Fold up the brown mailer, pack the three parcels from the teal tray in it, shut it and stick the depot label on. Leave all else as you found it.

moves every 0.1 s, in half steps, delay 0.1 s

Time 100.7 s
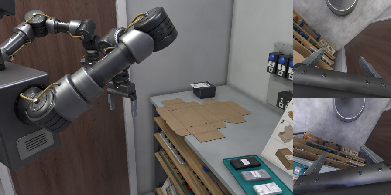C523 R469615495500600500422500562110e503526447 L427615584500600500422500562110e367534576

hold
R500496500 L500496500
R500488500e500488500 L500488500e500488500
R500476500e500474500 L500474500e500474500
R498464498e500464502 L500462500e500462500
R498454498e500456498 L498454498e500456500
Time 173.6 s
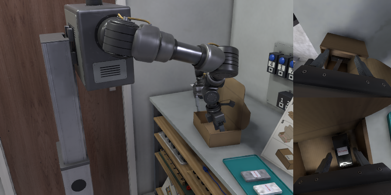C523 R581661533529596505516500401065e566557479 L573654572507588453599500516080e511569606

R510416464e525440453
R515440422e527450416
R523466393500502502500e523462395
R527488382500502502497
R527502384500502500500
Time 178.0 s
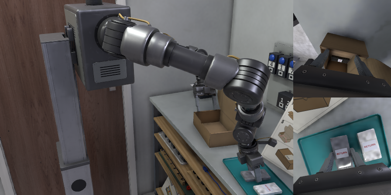C523 R597671460529596504511500401050e562558418 L573654572507588453599500516080e511568606

R502434502
R501404504e504434475
R498394525
R492408550498500500500
R487444581
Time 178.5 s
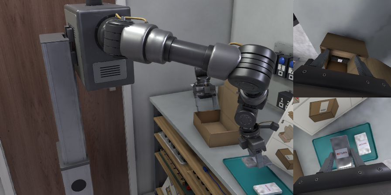C523 R596650463529596504511501401050e563544414 L573654572507588453599500516080e511569606

R484474608498498500500
R481494617
R479500617
R479502615500498500500e520510610
R479502617e515504615
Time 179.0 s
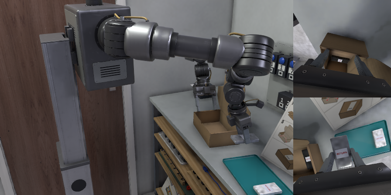C523 R590645491529596503512500401050e571545440 L573654572507588453599500516080e511569606

R481502617500498500500
R481500617
R479500615500498502500
R479500617
R478502613500498500500
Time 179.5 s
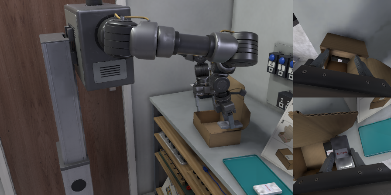C523 R584645521529596504514500401050e570548469 L573654572507588453599500516080e511569606

R479502617
R481502615500498500500
R480500609e460504602
R487500569e472496565
R498500525e489498522
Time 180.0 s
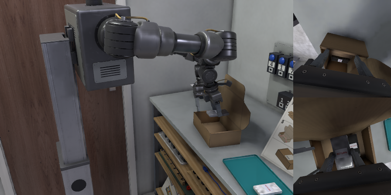C523 R578645550528596504515500401050e561550495 L573654572507588453599500516080e511569606

hold
hold
R502502500
hold
R503524504
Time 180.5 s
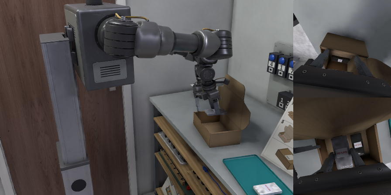C523 R578645551529596504515500401050e561550495 L573654572507588453599500516080e511568606

R502566502
R502598500
R502606500
R502588500
R502554500
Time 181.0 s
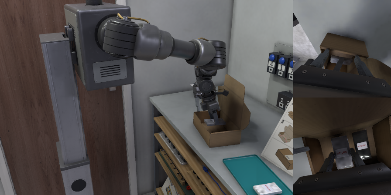C523 R578665551528596504515500401050e555565498 L573654572507588453599500516080e511568606

R502530502
R502522502
R502518500500500500511
hold
R502510500
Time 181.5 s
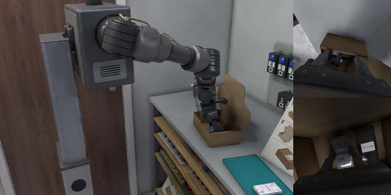C523 R578671551529596504515500401057e553569499 L573654572508588453599500516080e512568606

hold
hold
R502498500
R502476500
R502438502
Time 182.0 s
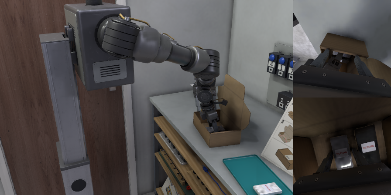C523 R578671551529596504515500401061e554567499 L573654572507588453599500516080e511568606

R505408503
R503398504e532424486
R505406481
R512426441
R521454407500498500500
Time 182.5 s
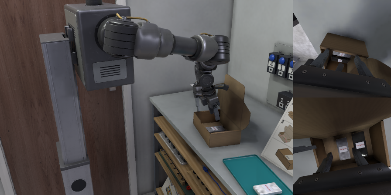C523 R579648549529596505515500401061e563551490 L573654572507588453599500516080e511569606

R524478387
R525496382
R527502380
R525504384498498502500e516486388
R525504384e508484391
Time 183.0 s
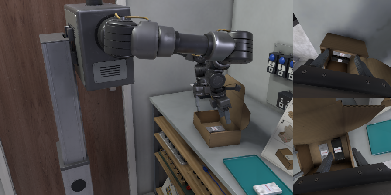C523 R585644519529596505516500401061e571546460 L573654572507588453599500516080e511569606

R523502385
R525502382500500500500
R525504380500498500500
R525504382
R524502387500498500497e472486393
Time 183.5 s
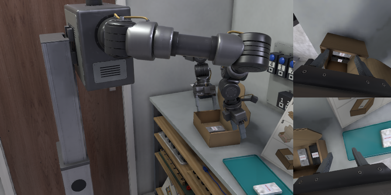C523 R591644488529596505518500402061e569544429 L573654572507588453599500516080e511569606

R526502386
R525502384
R525502384
R523508385500498500500
R524516387e456496430
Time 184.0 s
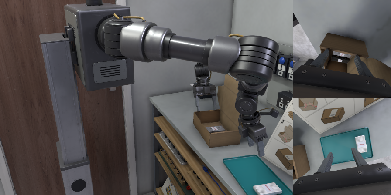C523 R597644457529596506519500402058e558542404 L573654572507588453599500516080e511569606

R519542410
R514580449
R507584479
R504546497
hold
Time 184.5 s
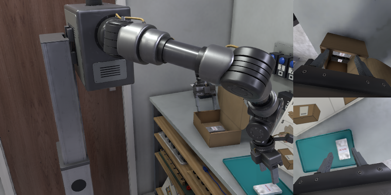C523 R600659440529596506520500402058e555548400 L573654572507588453599500516080e511569606

hold
hold
R502518502
R503534504
R501542504
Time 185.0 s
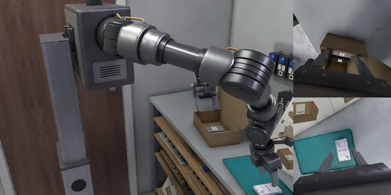C523 R600661440529596506519500402058e555550401 L573654572507588453599500516080e511569606

R501542504500502500500
R500542502
R502538502500500500497
R502524500
R500510502
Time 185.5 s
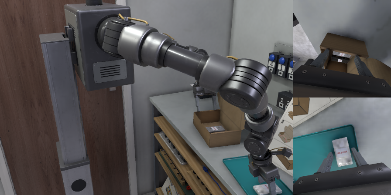C523 R600671441529596506519500402055e556556405 L573654572507588453599500516080e511569606

R502502502500500500497
hold
R502502502500500500497
hold
R500502502500500502497
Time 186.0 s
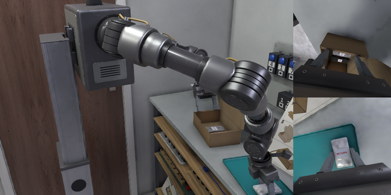C523 R600672441529595506519500402049e556557405 L573654572507588453599500516080e511569606

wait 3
R502500500
hold
hold
R502498502
R502486502
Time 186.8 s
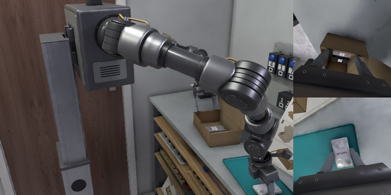C523 R600672441528596506519500402048e556556405 L573654572507588453599500516080e511569606

R502468502
R502432502e498450478
R501402506e495438472
R498394527e496438478
R492410552498502500500
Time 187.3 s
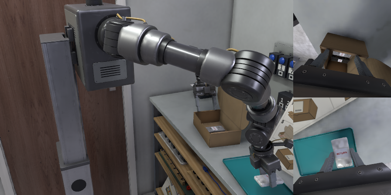C523 R600655442529596506519501402048e555544400 L573654572507588453599500516080e511569606

R486444584
R481476607
R479496617
R479500619
R479502619500502500500e543506600
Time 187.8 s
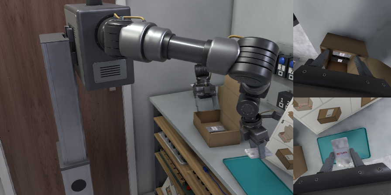C523 R595645466529596505518500402048e564543416 L573654572507588453599500516080e511568606

R479502619e538506607
R479502619e531508612
R479502615
R479502617
R479500619500502500500
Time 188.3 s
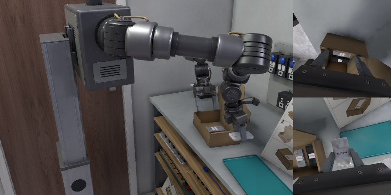C523 R589645496529596505517500402048e571546444 L573654572507588453599500516080e511569606

R479500617
R479500617
R479502617e487506616
R480502611
R487500569500502500500
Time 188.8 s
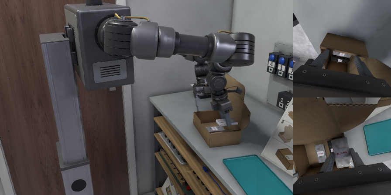C523 R583645524529596505516500401048e570548469 L573654572507588453599500516080e511569606

R496500525
hold
hold
hold
hold
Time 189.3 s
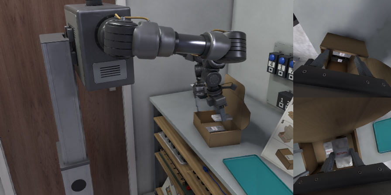C523 R581645533529596504515500401048e568549478 L573654572507588453599500516080e511569606

R503536504
R502570502
R502586498
R502582500
R502560500
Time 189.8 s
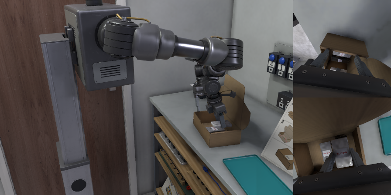C523 R582659533529596504515500401048e565560480 L573654572507588453599500516080e511569606

R500536502
R500522502
R502520500500500500510
R502514500
hold
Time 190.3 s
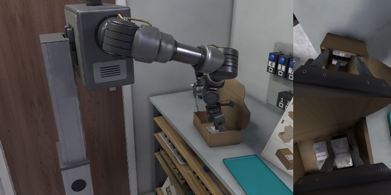C523 R581667533529596504515500401049e563564480 L573654572507588453599500516080e511569606

R502502502
hold
R502500502
R502492500
R502458500
R502424502e520442488
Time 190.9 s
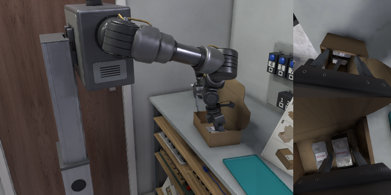C523 R581666533529596504515500401058e564562480 L573654572507588453599500516080e511569606

R501418504
R500430498500502502500
R495438470505514507500
R492440440512530512497 L498514500
R495456434521550519500
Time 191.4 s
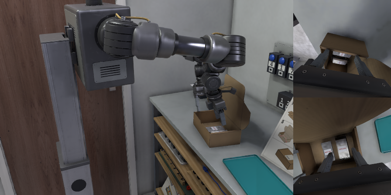C523 R580646529527596505508503400058e570549470 L573654572507588453599500516080e511569606

R499476443526564524500 L498516500
R500486453529570526500e504504402
R501486459529570526497 L498518502
R502484461531570525500
R504484461531568525497
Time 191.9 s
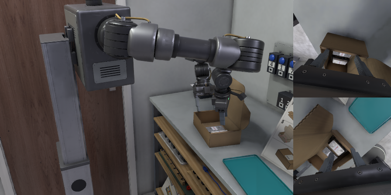C523 R579639515513597518449522417052e570550443 L573654572507588453599500516080e512569606

R505486459531568525500 L498520500
R507486458531570527497
R508484460531568527500 L498522500
R518484461531564529500e465504411
R549486463536544533500
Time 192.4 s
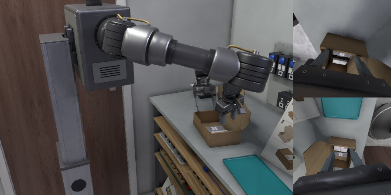C523 R580634504509592539407521471046e563554417 L573654572508588453599500516080e512569605

R581486464542520534500 L498524502
R604486466543500529500
R615488475543492525500
R617494499536492518500e531506574 L498526502
R612502526526496510500e544500608
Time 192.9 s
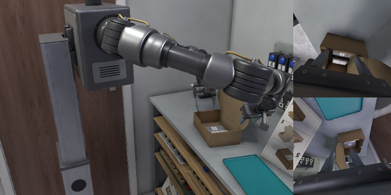C523 R603630495491572569401501485046e562556417 L573654572507588453599500516080e512568605

R578504564515498504500e537502609 L498528502
R536508593506500501500
R511508575
R505506532
R505504505
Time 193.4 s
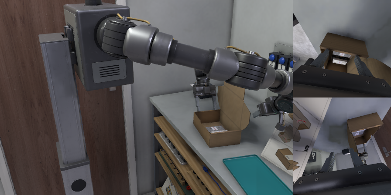C523 R615630510488565575401500484046e568557436 L573654572508588452599500516080e512568604

hold
R502506502
R488504500 L502530502
R469502497500502500500 L504530501
R461502494
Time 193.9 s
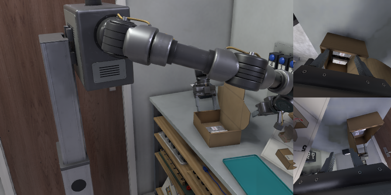C523 R612630510488565575401500485046e566558431 L573654572507588452599500516080e513568603

R463506498500500502504
R467508508
R470508517500500502512
R474508527 L504530501
R481508534500500500506 L504530501502500500500
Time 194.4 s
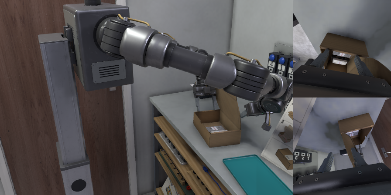C523 R602630510489565576401500486058e563560422 L573654572507588453599500516080e513568603

R487510541
R491510546500498502496
R498510551
R503512552500500502483
R509512551
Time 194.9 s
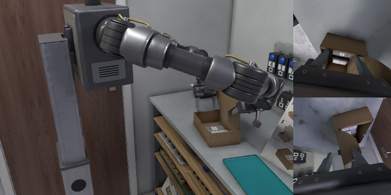C523 R597631520488564576401500484053e564562428 L573654572507588453599500516080e513568603

R511508551500502500483
R513508540
R513510530500500500481
R515510518
R513510506500500502483 L504528501
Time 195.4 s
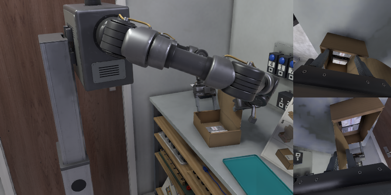C523 R598632530489564576401501485014e566564435 L573654572507588453599500516080e513568603

R512510500 L504522501
R510510496 L504514501
L504512501
R508510497498504500500 L504512501
hold
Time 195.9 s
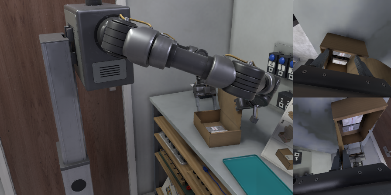C523 R599632530487564576401500484006e566563435 L573654572507588453599500515080e512568604

hold
L497486533501502496489
L492458564502502488464
L503448577502500475500
L514456571501500469460e441494597
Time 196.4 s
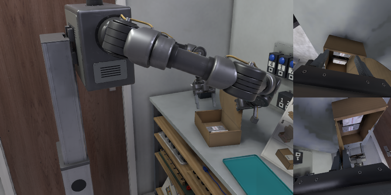C523 R600632530488563577401500485006e566564435 L572648580512588454599494514066e505568621

L521460563500502465460e446494580
L528460558500502465460
L544462556501500469470
L562464553502500475500
L581470535502500486500
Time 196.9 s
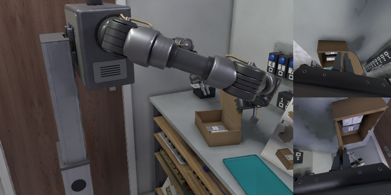C523 R599632530489563576401500485006e565564435 L580637596537581455593465513000e496565634

L590476515499500494500e576454422
L575482475e569460417
L551486439
L508496440
L473500470
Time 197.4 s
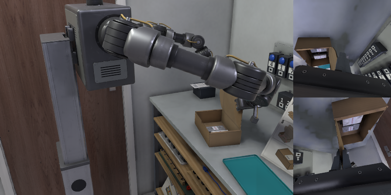C523 R600632530488563576401500485006e566563435 L597632592540580455591461513000e509558619

L455502487
L455500487500500500500
L461500482
L463500476
L466502469
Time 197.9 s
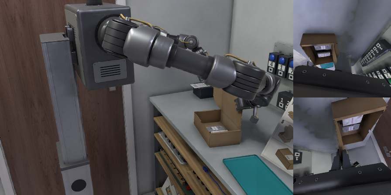C523 R599632530487564576401500483006e566563435 L587632587541580456591461514000e499563631

L472502466
L481502461e492520499
L489502457
L497502458
L506502461
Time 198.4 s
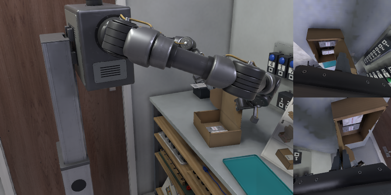C523 R599632530487564576401500483006e566563435 L581632578541580456591461514000e497567631

R493512495500504488500 L499506472
R481514495501502471500 L485514484
R470516493504502461500e478516443 L472520492
R466520491505500455500 L468524493
R466524491504500453500 L469530495
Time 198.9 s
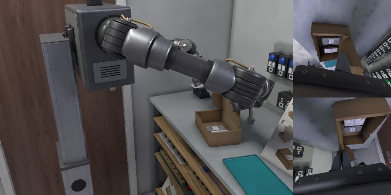C523 R596633529500563578403517485006e563565427 L578634573541580456591461513000e496570631

R466526491504500451500 L471536495
R468530491504502451500 L473538494501500492500
R472532490504502453500 L477536496503500481510
R474532492505502455500 L475508520503496483500
R477530494504502461500 L476468551504490489529
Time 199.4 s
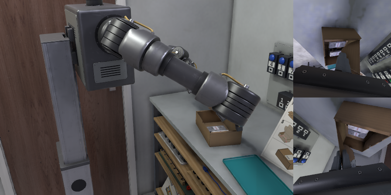C523 R586637528528550582423562488006e552577415 L569643572547577457588454513000e485579637

R481528495503500467500 L485428553504482501500
R485526494501500471500 L489410532502476514534
R489520494503500479500 L503398504501476518500
R493514495502500488500e490514504 L513402484503480518529e559426486
R497510494499500494500 L526414459502488512500e570432468
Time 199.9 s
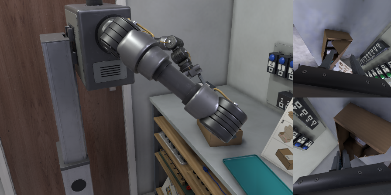C523 R582642527540538583442581491006e546586415 L567623580549581467587459527059e488565642

L536424437501496506509
L533452417
L526478402
L519500393
L516506392
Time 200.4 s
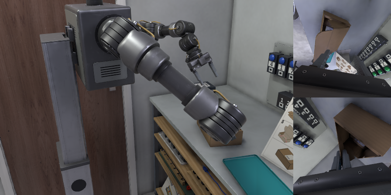C523 R582643527541537583444582491006e546586415 L574609563547583469587462530075e502558630

L513524398
L513542409
L509536442
L502516477
hold
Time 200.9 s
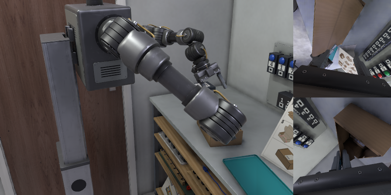C523 R582643527541537583444582491006e546586415 L577616538546583469588462530075e512562611

hold
L485508505500506500500
L470518503500512500500
L462530502
L464540500
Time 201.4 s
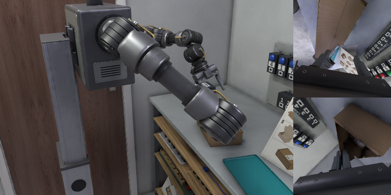C523 R582643527541537583444582491006e546586415 L573618539545583467589462526075e509565615

L471548499
L481552497e483530507
L496556501
L506558501502500500494
L514552502
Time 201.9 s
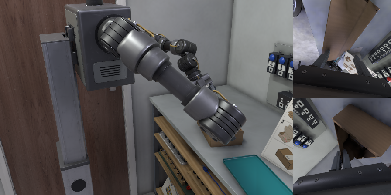C523 R582643527542538583444582490006e546586415 L568631539545583467589462525075e505573615

L521544503500500498486
L527536502500500498500
L529532501502500498486
L529524501
L529518501
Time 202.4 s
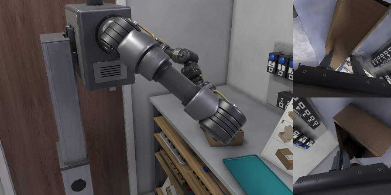C523 R583643527542538582444582491006e546586415 L573640539545583467589462525047e505577612

L520514501
hold
R494498503502498502500
hold
hold
R494500503502498500500 L506512499500504500507
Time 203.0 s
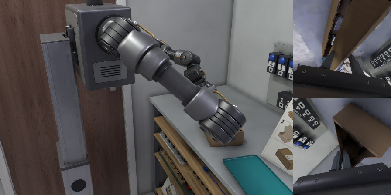C523 R583643527542538582444582491006e546586415 L575642539545583467589462524047e505577610

R492502503502498498500 L506522499500510498509
R492504501501498494500 L506528499500510500500
R490508502500498490500 L504522499500504500500
R490510502502498488500 L502522500
R490512502502498486500 L500522500
